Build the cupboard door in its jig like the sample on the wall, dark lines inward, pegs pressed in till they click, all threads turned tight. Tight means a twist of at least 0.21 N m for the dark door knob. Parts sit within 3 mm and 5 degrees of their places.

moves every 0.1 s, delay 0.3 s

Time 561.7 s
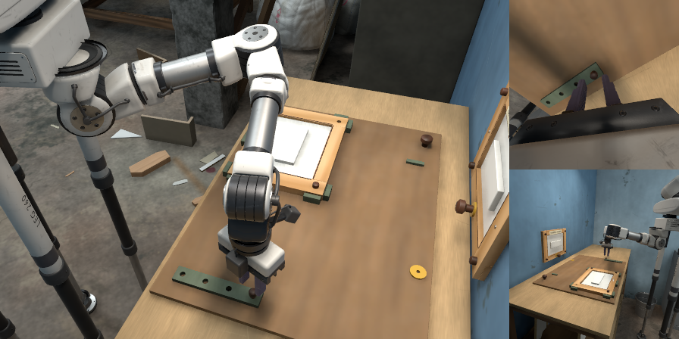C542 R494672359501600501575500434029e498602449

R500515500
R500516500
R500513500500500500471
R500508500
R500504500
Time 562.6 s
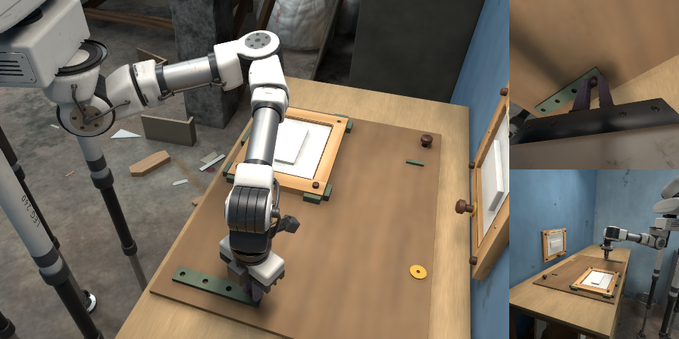C542 R494679359501600501575500434014e499606449

R500493500
R501483501
R503470506500499500500
R506463514
R513470531500499500500e488488532
R521483547500498500500e484498545
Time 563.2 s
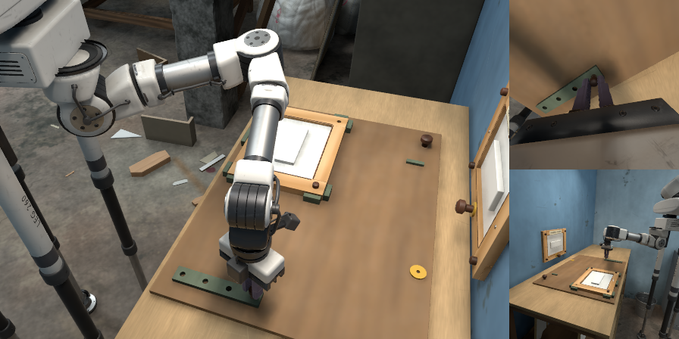C542 R495672360501600500575500434014e498602450

R525494556500497501500
R525499559501497500500
R525501560501498500500
R526501560500498500500
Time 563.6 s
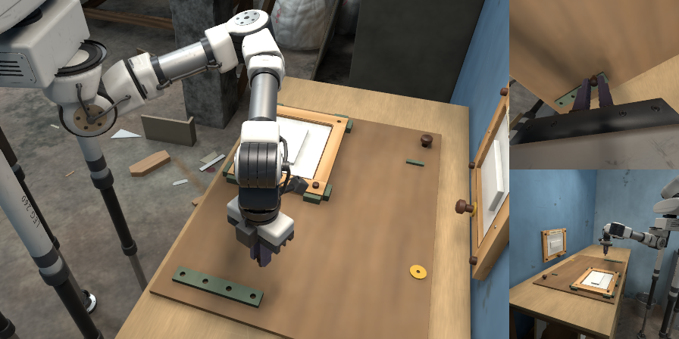C542 R501663374501600500577500436014e492599467

R526500560500497500500
R526500560501497500500
R526500559501498500500e472507532
R526501559501498500500
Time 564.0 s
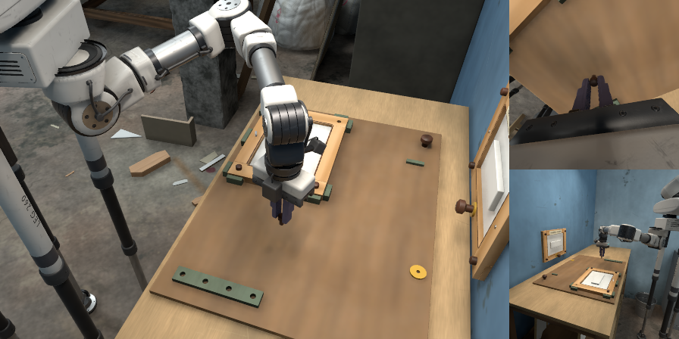C542 R512664399500600500579500439014e480600487

R527500560500497500500
R527500559500497499500
R526500559501498499500
R525500559501498500500
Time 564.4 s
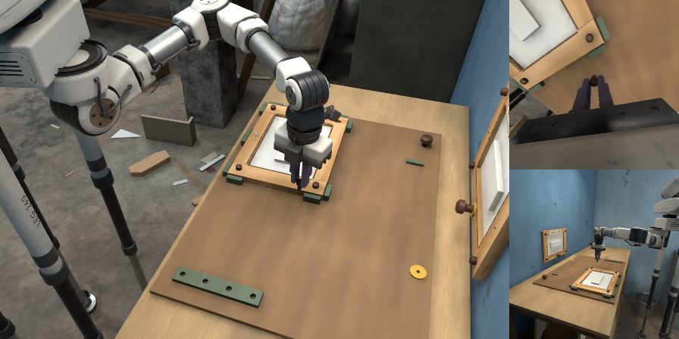C542 R525664427499600500581501442014e469603499

R526500560500497500500
R526500560500497500500
R526500559501498500500
R526501559501498500500
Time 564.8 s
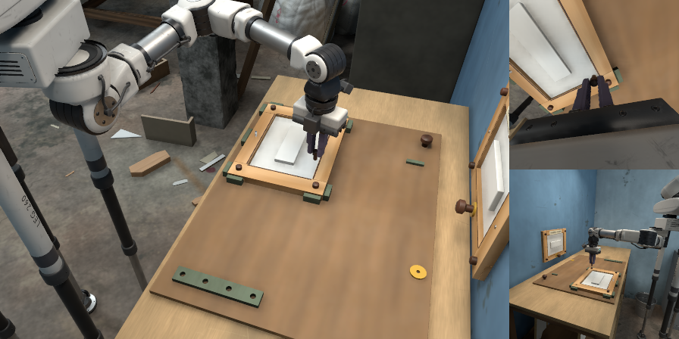C542 R534663449499600500583501444014e461604505

R526501559501497499500e502508500
R525501558501497499500
R522504550
R518508540501499500500
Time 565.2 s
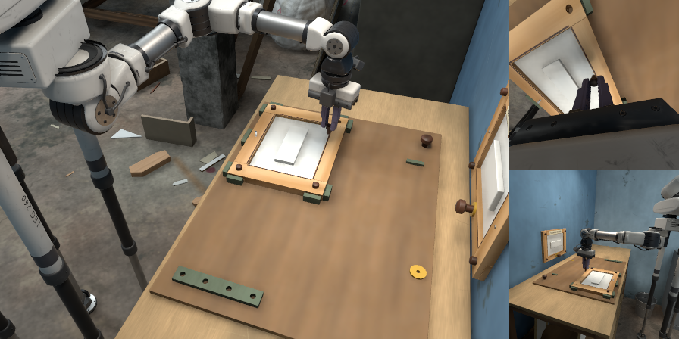C542 R545663474499600500585501447014e461606505

R511512524
R505512511
R502508502
hold
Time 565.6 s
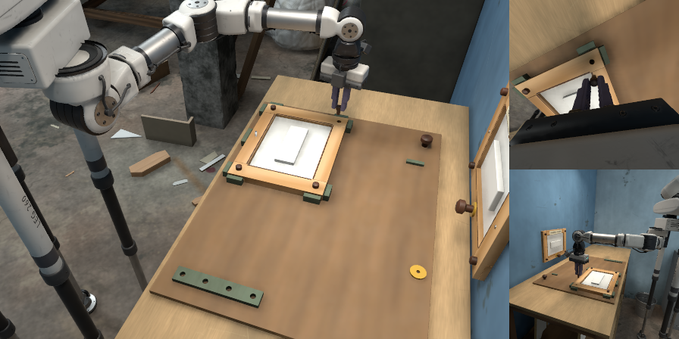C542 R554666495499600500586501450014e464610504

hold
hold
hold
R501506498499499500500
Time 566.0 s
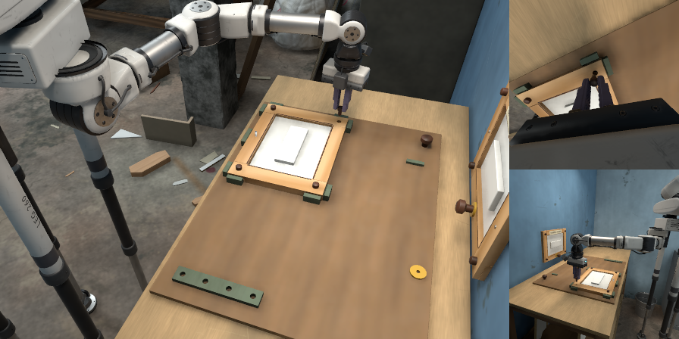C542 R555668495500600501586501450014e464611504

R501512497
R501515498
R500513499
R500511500
R500509500
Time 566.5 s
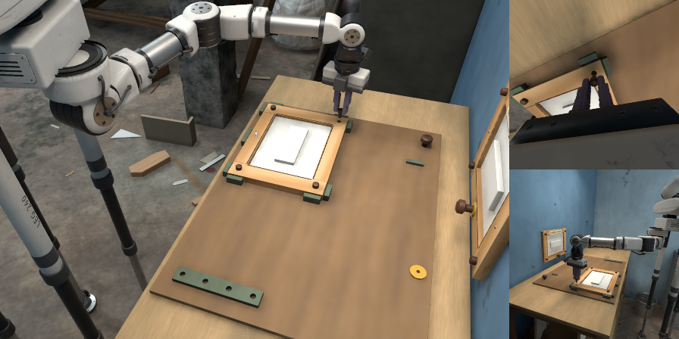C542 R555671494499600500587501450014e465613503

R500508500
R500505500
R500503500500500499500
hold
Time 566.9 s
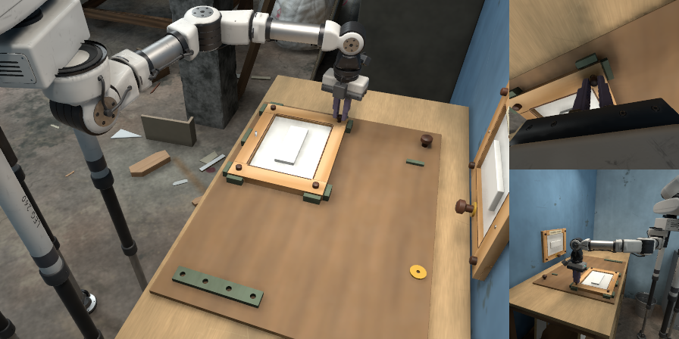C542 R555676494499600500587501450014e465614504

hold
R500500500
hold
hold
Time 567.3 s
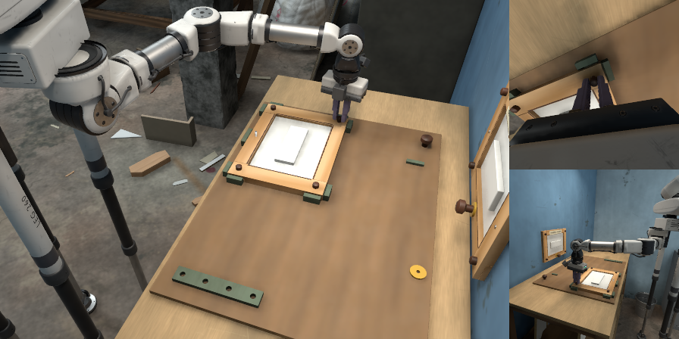C542 R555676494500600500587500450014e464615504

hold
R500501500500500500512
hold
R500502500
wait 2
R501496500
R502491499
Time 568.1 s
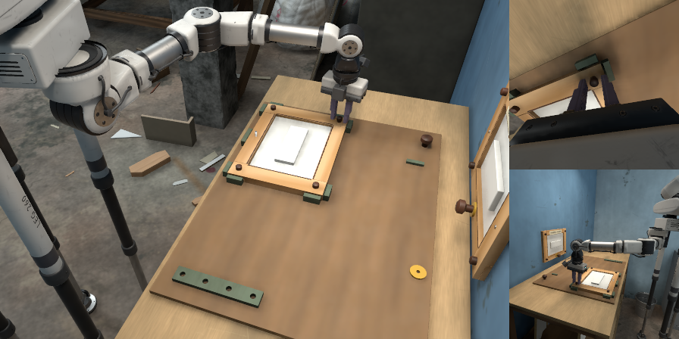C542 R555677494500600500587500450026e464615504

R505491498
R508494496
R508497496
R507500496
